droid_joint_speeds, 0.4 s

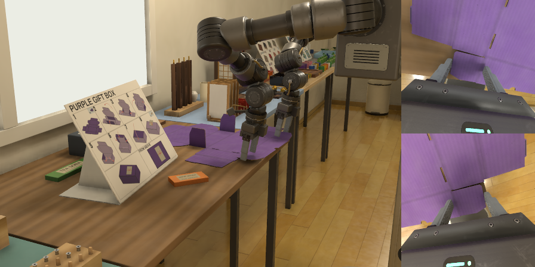R joints 79 23 -120 116 -60 -34 1, 413 -161 24, 18 5 -98, -5 -100 -6, 72. L joints 81 19 -123 115 -58 -33 5, 412 146 24, 19 -4 -98, 5 -100 5, 72. Torso joints 769. Base. Camera -261 1598 546, 49 -83 -27, -86 -51 0

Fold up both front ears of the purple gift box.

[0.10, 0.09, 0.06, 0.22, 0.04, -0.04, 0.06, 0.36, 0.08, 0.11, 0.09, 0.21, 0.04, -0.07, 0.06, 0.36, 0.000, 0.000, 0.000, 0.000]
